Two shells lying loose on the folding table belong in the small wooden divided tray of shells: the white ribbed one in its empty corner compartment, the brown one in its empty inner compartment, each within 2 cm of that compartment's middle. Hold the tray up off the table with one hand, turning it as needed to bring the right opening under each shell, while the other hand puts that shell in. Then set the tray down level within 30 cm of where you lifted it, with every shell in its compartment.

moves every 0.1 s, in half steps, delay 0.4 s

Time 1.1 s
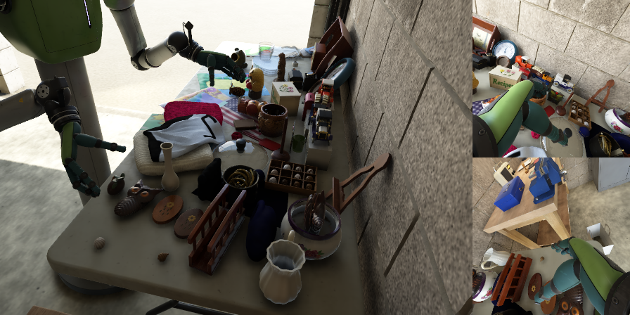C537 R429618397586550490470536412096t515488623i521606624m504606625r487607622l472604602e316615421 L496608510542554427411507454096t515512623i521394624m504394625r487393622l472396602e402624591

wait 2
Li501500500r500511501l500502501
Li502500500m501500500r500542494l502524507
Lm502500500r502564467l506554496
Lr503552448l507562468
Li501500500l504538454
Ll502512462
Ll500500484
Lr500499495l501500494
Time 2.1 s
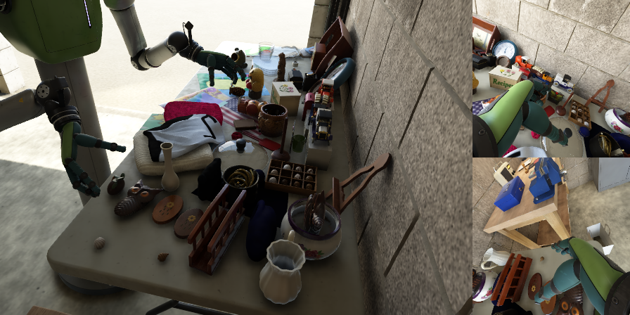C537 R429618397586550490470536412096t515488623i521606624m504606625r487607622l472604602e316615421 L496608510542554427411507454096t515512623i523395624m505394625r488436614l474422609e402624591

Rm500498500
Ri498500500m500481499r500489501l500498501
Ri496500500m500456485r500458494l502476507
Ri495500500m502444462r502436467l506446496
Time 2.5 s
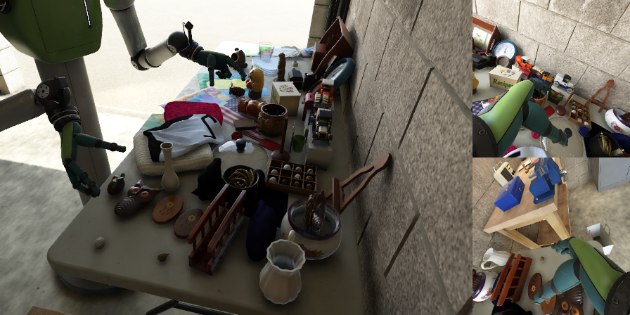C537 R429618397586550491470536412096t515488623i521606624m504606625r487607622l472604602e316615421 L496608510542554427411507454096t515512623i524395624m506394625r490461571l479461562e402624591

Rm502458456r503448447l507439468
Ri498500500m502482468r502476456l504462454
Rl502488463
Rm500499494l500500483
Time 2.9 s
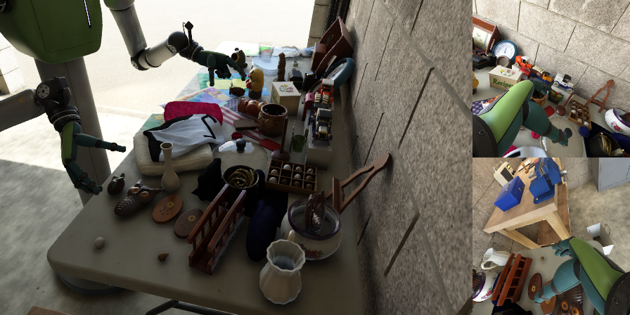C537 R429618397586550491470536412092t515488623i519606624m504585623r487591622l472598605e316615421 L496608510542554427411507454096t515512623i524395624m506394625r490460567l479461559e402624591

Ri500499500m500500496r500501495l501500494 Li500502501
R497504495496494502500t500506501i499494501 L508502489506502499500t500494501i500509501m500506500
R491512489494486506500t500511501i499489501m500500498 L518504474515506499500t500489501i500514501m500512500
R483522477490474510500t500512501i500485498 L533508448529514498500t500489501i500512500m500512500
